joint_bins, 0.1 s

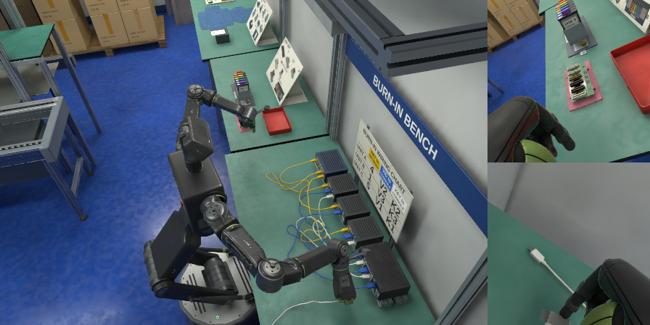R joints 103 79 -117 90 -122 92 -59, 396 -604 89, 4 -2 -100, -27 -96 1, 5, tips 15 31 124, 16 56 126, 7 45 63, -10 43 56, -22 42 51. L joints 125 64 -129 118 -111 101 -38, 426 404 171, 17 1 -99, 1 -100 0, 9, tips 15 -30 124, 15 -64 125, 6 -43 74, -10 -41 66, -21 -39 60. Torso joints 384. Base. Camera -103 -1103 1498, 21 68 -70, 93 -37 -8

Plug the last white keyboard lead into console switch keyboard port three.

126 126 128 125 129 126 129 0 128 128 128 128 128 128 128 128 128 128 128 128 128 128 128 128 128 128 128 128 128 128 23 128 128 128 128 128 128 128 128 128 128 128 128 128 128 128 128 128 128 128
